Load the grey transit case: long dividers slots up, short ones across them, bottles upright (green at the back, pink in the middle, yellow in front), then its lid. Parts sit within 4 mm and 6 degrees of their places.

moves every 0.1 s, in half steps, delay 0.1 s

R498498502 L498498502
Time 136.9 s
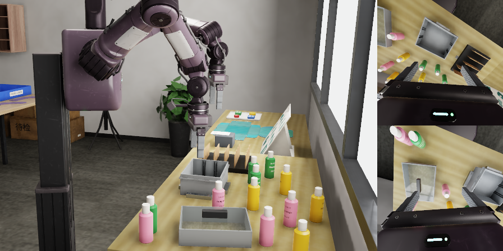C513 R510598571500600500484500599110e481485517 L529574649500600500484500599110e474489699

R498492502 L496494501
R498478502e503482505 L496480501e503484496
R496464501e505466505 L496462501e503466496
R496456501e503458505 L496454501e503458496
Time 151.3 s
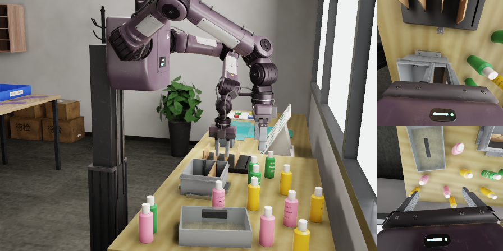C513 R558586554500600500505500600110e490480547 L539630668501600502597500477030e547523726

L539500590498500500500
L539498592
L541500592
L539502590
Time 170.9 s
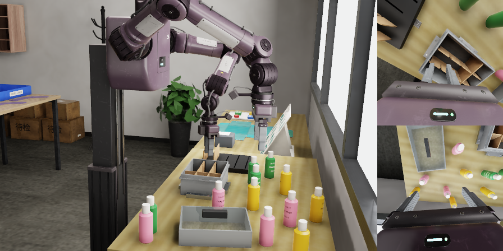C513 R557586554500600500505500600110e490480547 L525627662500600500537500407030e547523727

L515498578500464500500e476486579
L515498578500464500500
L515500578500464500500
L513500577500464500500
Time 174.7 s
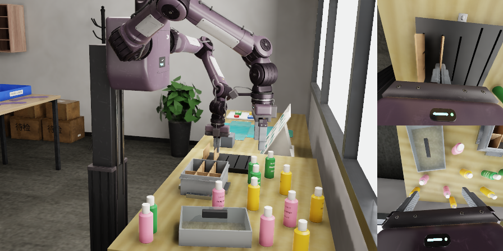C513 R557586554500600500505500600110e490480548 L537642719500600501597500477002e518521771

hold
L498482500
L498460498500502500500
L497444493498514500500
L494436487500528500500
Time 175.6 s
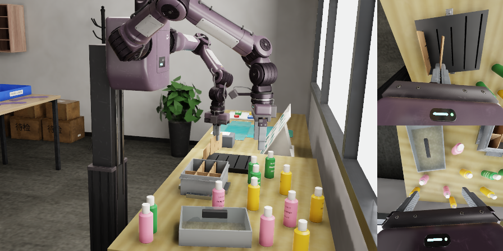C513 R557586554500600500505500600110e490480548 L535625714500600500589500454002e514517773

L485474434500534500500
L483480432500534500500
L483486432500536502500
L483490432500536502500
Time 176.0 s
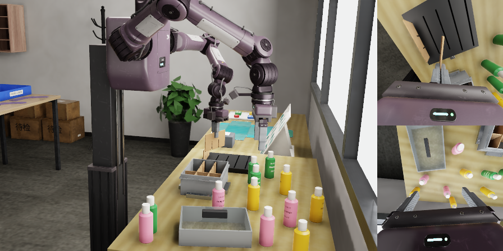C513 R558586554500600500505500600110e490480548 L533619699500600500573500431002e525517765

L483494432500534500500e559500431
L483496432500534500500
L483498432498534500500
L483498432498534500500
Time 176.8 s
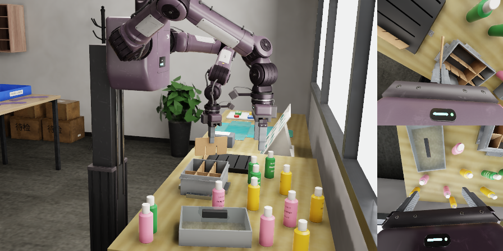C513 R557586554500600500505500600110e490480548 L526618668500600501526501403002e546520733

L485500434500534500500
L485502434500534500500
L483502432500534500500
L485502436498534500500
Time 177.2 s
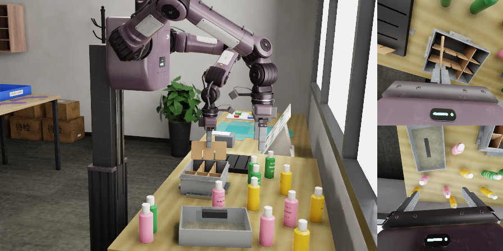C513 R557586554500600500505500600110e490480548 L523618653500600501499501400002e549520715

L488506451498528500500
L492506466500520500500
L495504485500510500500
hold
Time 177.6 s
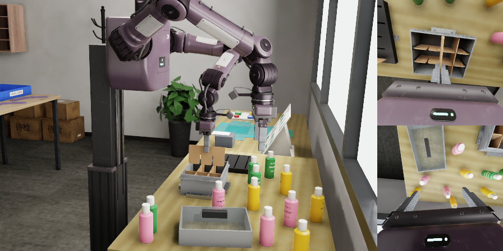C513 R557586554500600500505500600110e490480547 L521619641500600501478501402002e549521702

hold
hold
hold
hold
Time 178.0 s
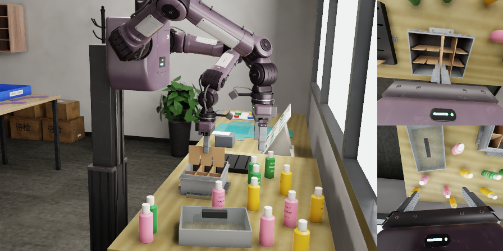C513 R557586554500600500505500600110e490480548 L521620641500600500477500403002e549522702

hold
L499498504
hold
hold
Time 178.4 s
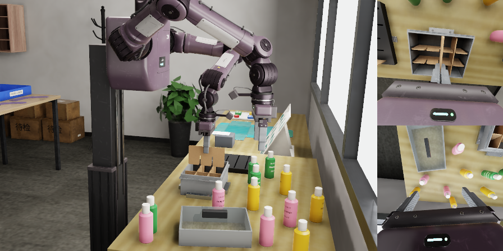C513 R557586554500600500505500600110e490480547 L521620641500600500477500403002e549522702

hold
hold
L495506503
L493514507
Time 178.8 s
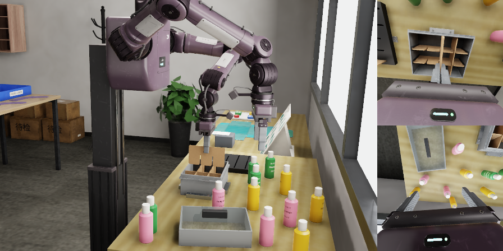C513 R557586554500600500505500600110e490480548 L521620641500600500477500403002e549522702

L495522505498500498500
L497530504
L497544504
L498558502
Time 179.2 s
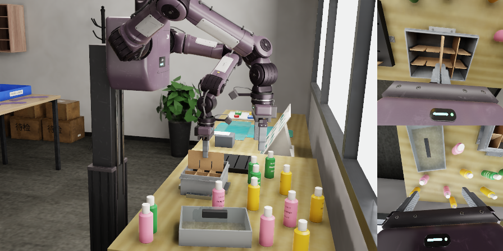C513 R557586554500600500505500600110e490480547 L520626641501600500477500403002e548525702

L498566502
L497562504e492528488
L499548504e493520491
L497534504500500502528
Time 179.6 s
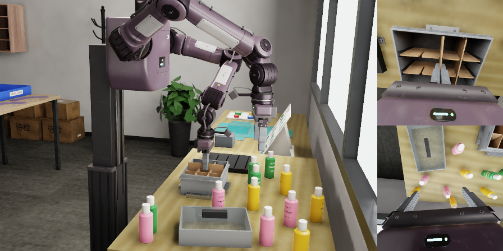C513 R557587554500600500505500600110e490480548 L520639641501600500477500403002e546531700

L497522504
L497514504
L498508502500500500500
hold
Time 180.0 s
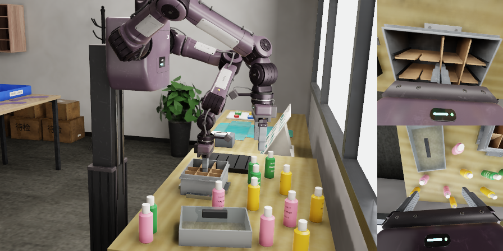C513 R557586554500600500505500600110e490480548 L520642641501600500477500403007e546534699

L500502502
hold
hold
hold
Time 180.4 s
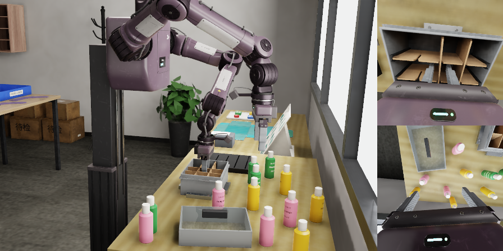C513 R558587554500600500505500600110e490480548 L520643641500600500477500403030e545534699

hold
L498480502
L499460504500498500500
L500448512500488500500
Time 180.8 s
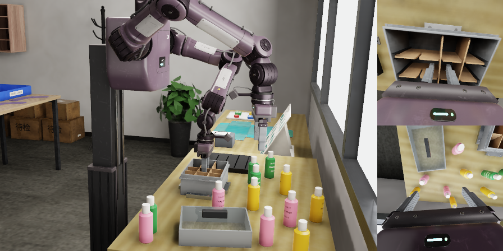C513 R557586554500600500505500600110e490480548 L520639641500600500478500403030e546532700

L500446522500478500500
L501460543500470500500
L500482561500466500500
L502494567500464500500
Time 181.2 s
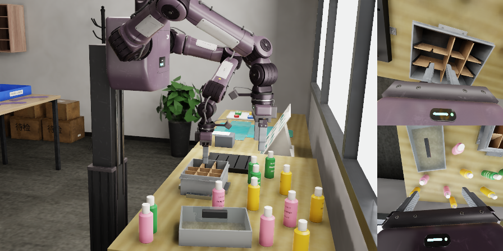C513 R557586554500600500505500600110e490480548 L520631648500600500496500400030e548529706

L502498569500464500500
L502500569500466500500
L500500569500466500500e490490571
L500500569500464500500
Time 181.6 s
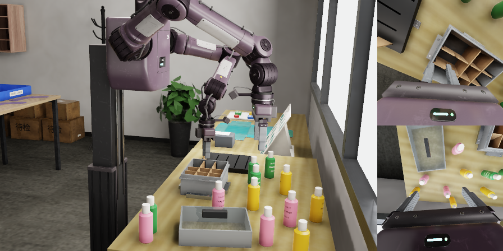C513 R557586554500600500505500600110e490480548 L521631663500600500523500403030e547529723

L502500567500464500500
L500500569500466500500
L500500569500466500500
L502500569500464500500
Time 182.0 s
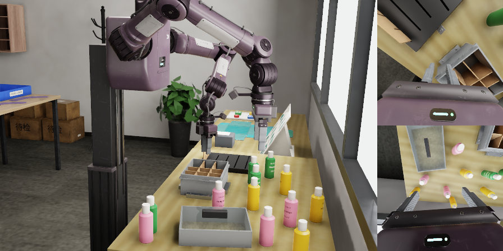C513 R557586554500600500505500600110e490480547 L522631678500600500549500413030e542527739

L502500567500464500500
L500500567500466500500e456484563
L500500567500466500500e453482561
L502498567500464500500
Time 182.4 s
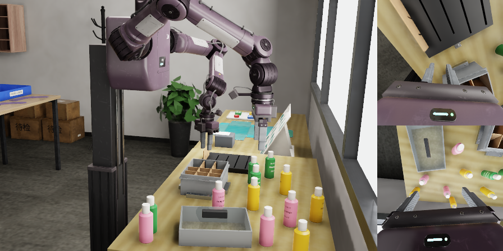C513 R557586554500600500505500600110e490480548 L523631693500600500571500429030e532524756

L502500567500464500500
L500502567500466500500
L500502567500466500500
L501502565500464500500
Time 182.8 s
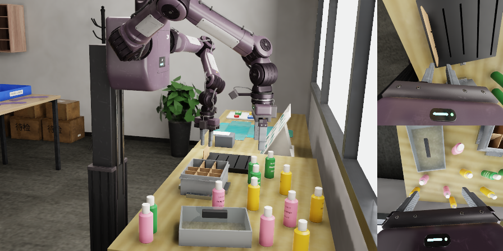C513 R557586554500600500505500600110e490480548 L524631708500600499587500451030e518521770

L501504565502466500500
L501506553502472498500
L502506537500478498500
L499504520500488500500
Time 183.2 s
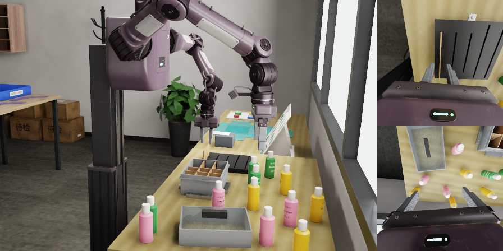C513 R557586554500600500505500600110e490480548 L524632721501600500596499474030e505518778

hold
hold
hold
hold
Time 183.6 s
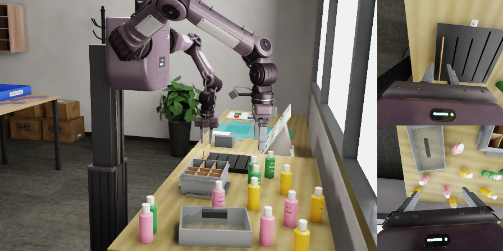C513 R558586554500600500505500600110e490480548 L524633723500600500597500477030e503517779

hold
L496498497
hold
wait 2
L500512498
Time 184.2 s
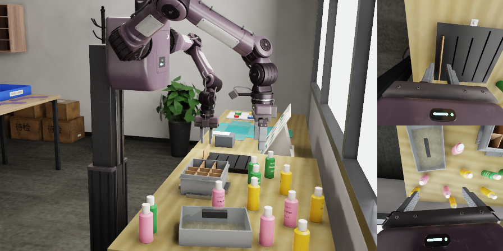C513 R557586554500600500505500600110e490480548 L524633723500600500597500477030e503517779

L502526498
L500534500
L498534500500500500470
L498528498
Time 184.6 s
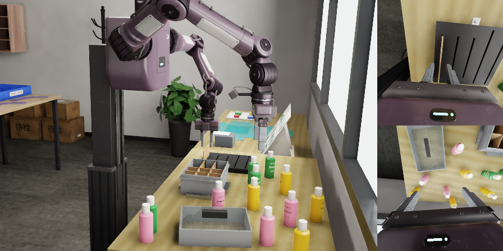C513 R557586554500600500505500600110e490480548 L525638722500600500597500477030e506519777

L498520500500500500500
hold
hold
hold
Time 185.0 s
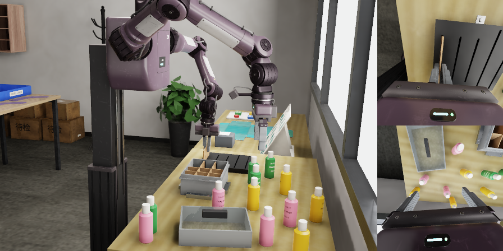C513 R557586554500600500505500600110e490480548 L525642722500600500597500477002e509521776

L498500500
hold
hold
L498480500
L498462500500502500500
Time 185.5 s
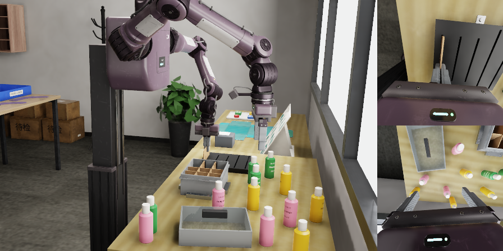C513 R557586554500600500505500600110e490480548 L525642722500600500597500477002e509521776

L499448496500514500500
L500442490500526500500
L502444478500532500500
L506450467500536500500
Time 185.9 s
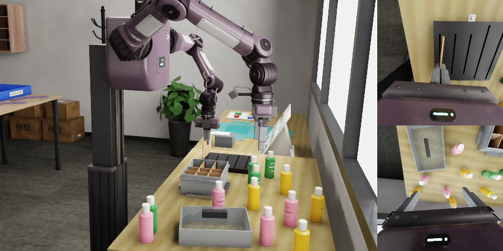C513 R557586554500600500505500600110e490480548 L525632721500600500594500467002e504518779

L510458457502536500500
L511464451502534500500
L508472444500534500500
L506478442500534500500
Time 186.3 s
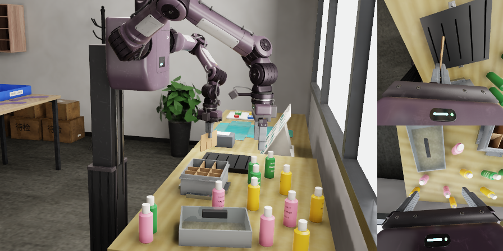C513 R558586554500600500505500600110e490480548 L527621711500600500580500440002e514518774

L504484442500536500500
L502488440500536500500
L503490438498534500500e561502444
L503492438498534500500e559496441
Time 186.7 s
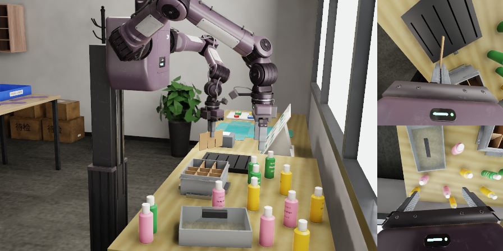C513 R557586554500600500505500600110e490480548 L529619699500600500563500422002e524519766

L500496439500534500500e556502437
L497498438500534500500
L495498438500534500500
L492498440500534500500
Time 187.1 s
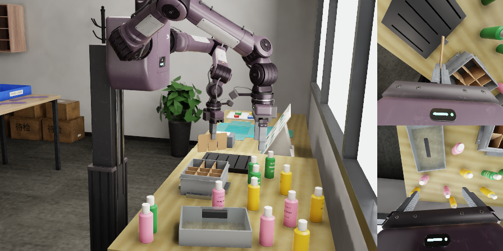C513 R558586554500600500505500600110e490480548 L529618685500600500540500408002e536519752

L490498439498536500500
L490500439498536500500
L488502441500534500500
L486500441500534500500
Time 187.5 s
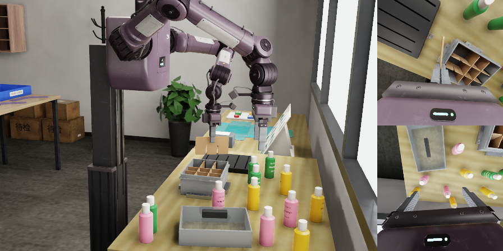C513 R557586554500600500505500600110e490480548 L528618671500600500513500401002e544521737

L486500441500534500500e519500426
L486504443498534500500e514496429
L486506453498528498500e509504447
L487506469500520500500
